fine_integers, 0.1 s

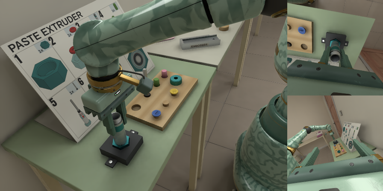R 400 -96 328, 36 93 -7, 92 -37 -16, 110. L 539 542 91, 1 -1 -100, 24 97 0, 31. Base. Camera 316 859 478, 32 -71 -63, -94 -34 -9
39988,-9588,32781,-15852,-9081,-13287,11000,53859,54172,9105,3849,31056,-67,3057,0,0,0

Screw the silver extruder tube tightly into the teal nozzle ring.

39969,-9594,32784,-15849,-9085,-13293,11000,53879,54189,9143,5271,30863,-11,2074,5,-8,3
